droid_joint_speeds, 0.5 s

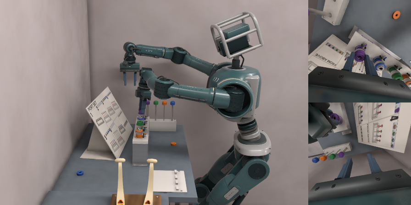R joints 109 19 -101 48 -73 100 -70, 599 -188 1050, -1 0 -100, 99 14 -1, 45. L joints 95 0 -91 69 -92 91 -83, 505 -58 935, 11 4 -99, -47 88 -2, 30. Torso joints 334. Base. Camera 189 1678 1525, 14 -95 -29, -99 -15 2

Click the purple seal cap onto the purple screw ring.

[0.00, 0.00, 0.00, -0.01, 0.00, 0.00, 0.00, 0.59, 0.00, 0.00, 0.00, 0.00, 0.00, 0.00, 0.00, 0.83, -0.001, 0.000, 0.000, 0.000]
